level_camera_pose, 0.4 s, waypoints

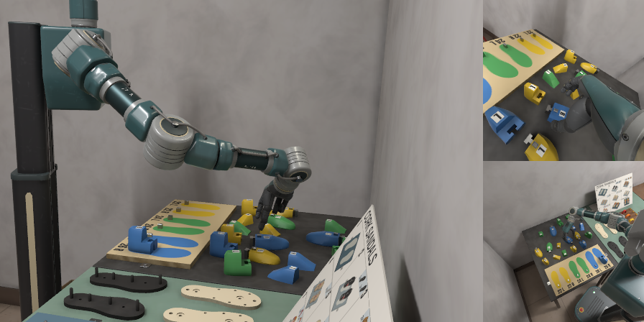R 70 434 1249, -30 95 0, 2 0 100, 66, tips 15 6 124, 24 87 125, 7 87 125, -10 41 66, -22 39 59. Base. Camera 511, 1 21 98, 100 -4 0
R518608562470595500502500600066t500500500i500500500m500500500r500500500l500500500 B500500500

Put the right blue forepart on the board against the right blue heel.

R518623562470595501502500600066t500500499i500499500r500500499l501501499
